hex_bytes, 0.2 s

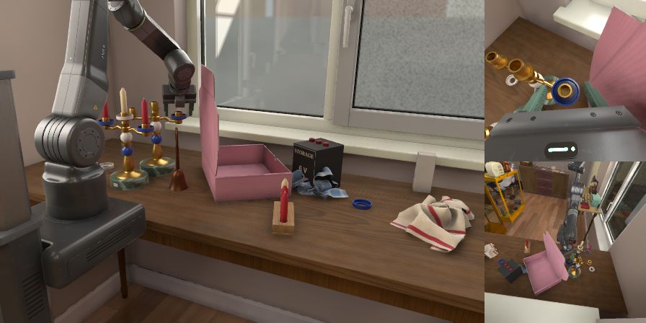R -223 283 1425, -14 77 63, 98 0 22, 74. Base. Camera 1373, 0 31 95, 100 -2 0

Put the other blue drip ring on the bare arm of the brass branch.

88680A6EE7E27E082F4DD800800800
